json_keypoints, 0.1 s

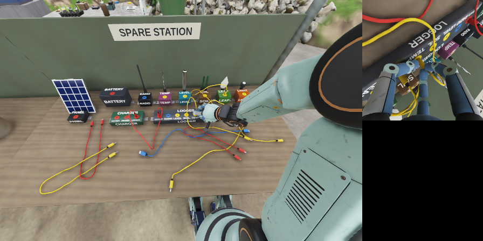R 478 94 64, 60 49 -64, 45 45 77, 11, tips 0 -18 146, 8 8 144, -9 7 145. Base. Head -3 54. Camera 57 206 581, 58 -3 -81, -5 -100 0
{"arm": {"points": [406.1, 36.1, 140.2, 471.2, 87.5, 52.1, 485.2, 101.3, 75.9], "thumb": [0.0, -17.7, 146.4], "index": [8.1, 8.3, 144.5], "middle": [-8.5, 7.0, 144.6]}, "base": [0.0, 0.0, 0.000], "head": [-0.050, 0.949]}

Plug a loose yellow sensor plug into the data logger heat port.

{"arm": {"points": [408.2, 39.0, 145.5, 474.9, 92.1, 60.4, 484.4, 101.4, 76.1], "thumb": [0.0, -18.0, 146.6], "index": [-2.6, 1.1, 138.5], "middle": [2.0, 1.4, 138.7]}, "base": [-0.1, 0.1, 0.000], "head": [-0.052, 0.947]}
